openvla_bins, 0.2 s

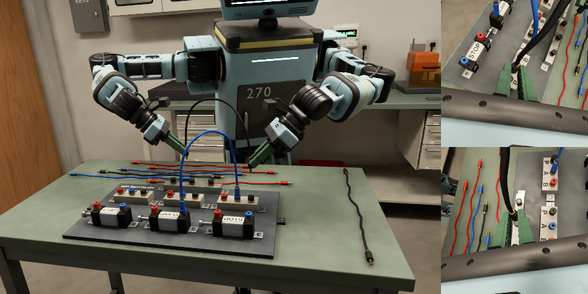R -112 7 946, 75 61 26, 5 34 -94, 12. L 87 37 823, -68 70 23, -4 -34 94, 12. Base. Camera 478, -6 -94 -34

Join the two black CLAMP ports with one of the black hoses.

132 143 135 128 128 128 0 128 144 133 128 128 128 0 128 128 128
